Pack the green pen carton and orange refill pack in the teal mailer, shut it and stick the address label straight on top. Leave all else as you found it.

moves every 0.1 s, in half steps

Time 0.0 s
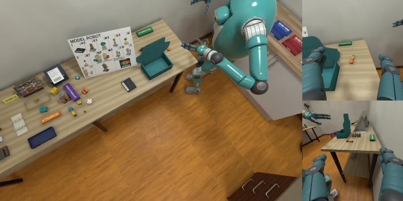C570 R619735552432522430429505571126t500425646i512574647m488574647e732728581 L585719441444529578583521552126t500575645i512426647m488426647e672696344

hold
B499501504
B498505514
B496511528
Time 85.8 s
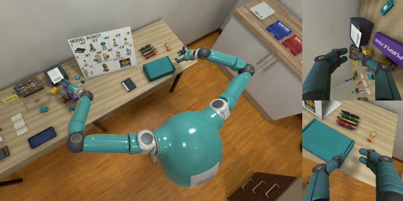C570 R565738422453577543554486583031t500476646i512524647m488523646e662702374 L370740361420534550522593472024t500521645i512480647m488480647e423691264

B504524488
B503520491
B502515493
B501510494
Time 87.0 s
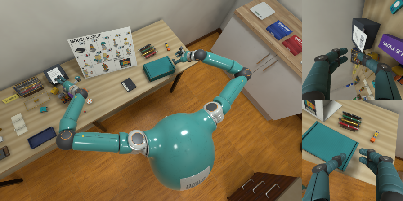C570 R560738420455577545557486581031t500476646i512524647m488523646e656702367 L363741366422534553521593471024t500521645i512480647m488480647e413692267

L487542499505502504500
L484550502508502506500
L481550509510502507500
L479544517510502507500
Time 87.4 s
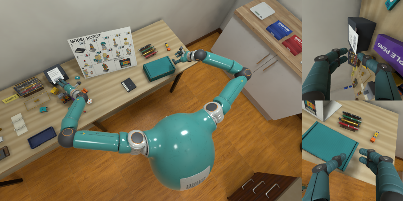C570 R560738420455577545557486581031t500476646i512524647m488523646e656702367 L360751367422528556517596476024t500521645i512480647m488480647e412697270

L480534524508500506500
L480522526505500504500
L481510527504500502500
L483506523504500502500
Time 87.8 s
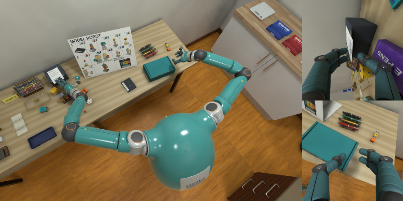C570 R560738420455577545557486581031t500476646i512524647m488523646e656702367 L355756372421523557514597481024t500521645i512480647m488480647e412702277

L488502517
L492500512
hold
L499500502
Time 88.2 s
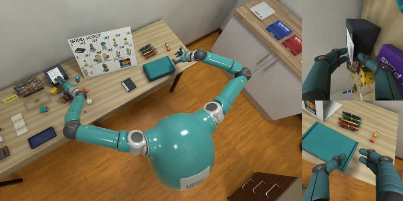C570 R560738420455577545557486581031t500476646i512524647m488523646e656702367 L353756375421522557514597482024t500521645i512480647m488480647e413704279

hold
hold
Lt500496500i500505500m500505500
Lt500495500i500506500m500506500
Lt500495500i500506500m500506500
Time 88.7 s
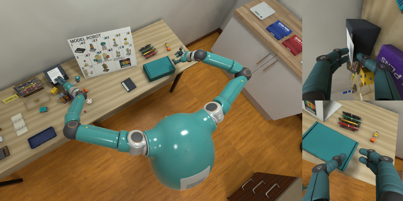C570 R560738420455577545557486581031t500476646i512524647m488523646e656702367 L353756375421522557514597482016t500517645i512484647m488484647e413704279

Lt500495500i500506500m500506500
Lt500495500i500506500m500506500
Lt500495500i500506500m500506500
Lt500495500i500506499m500506499
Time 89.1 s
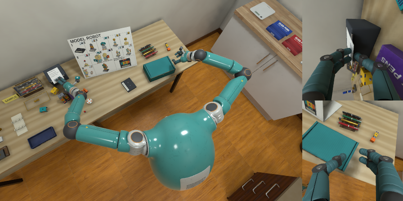C570 R560738420455577545557486581031t500476646i512524647m488523646e656702367 L353756375421522557514597482004t500511645i512490647m488491647e413704279

Lt500495500i500502499m500506499
Lt500495500
L497496501496500498500t500499499i500504499m500502499
L497490503492500494500t500496498i500507498m500504498e501480503
